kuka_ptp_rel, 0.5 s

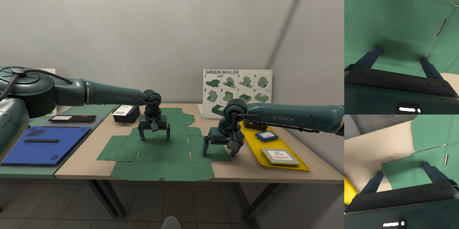R joints 102 49 -107 109 -84 78 -120, 432 -196 15, 0 4 -100, 3 100 4, 110. L joints 109 15 -121 79 -66 69 -128, 521 76 15, 1 0 -100, 3 100 0, 110. Torso joints 257. Base. Camera 115 0 406, 85 -1 -53, -1 -100 0

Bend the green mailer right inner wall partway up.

R: PTP_REL {A1 0.10, A2 -2.47, A3 0.73, A4 -0.28, A5 0.47, A6 0.35, A7 2.17}
R: GRIP(110.0)
L: PTP_REL {A1 0.04, A2 0.18, A3 0.00, A4 0.16, A5 -0.02, A6 -0.08, A7 -0.04}
L: GRIP(110.0)
